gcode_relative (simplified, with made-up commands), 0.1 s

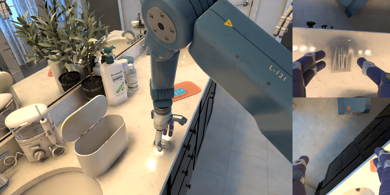R 545 -226 1238, 0 0 -100, 0 100 0, 126, tips 0 -75 146, 12 74 147, -12 74 147. L 492 341 931, 1 -1 -100, -71 70 -1, 63, tips 0 41 145, 12 -39 147, -12 -39 147. Camera 19 533 1493, 78 -23 -58, -33 -94 -7

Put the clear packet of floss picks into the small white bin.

T2 G91 G1 X1.1 Y-0.1 Z-3.4 A0.0 B0.0 C0.0 S62.9
